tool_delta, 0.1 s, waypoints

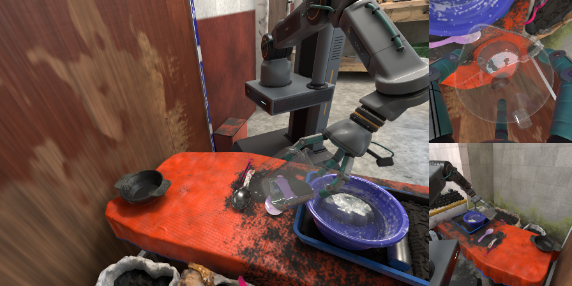R 203 362 378, -59 81 -4, -68 -52 -51, 112, tips 0 -61 148, 56 34 147, -56 35 148. Camera 1024, -7 54 84, 99 12 0

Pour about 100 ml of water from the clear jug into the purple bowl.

R505497495499500498485t502516501i457479495m536490497
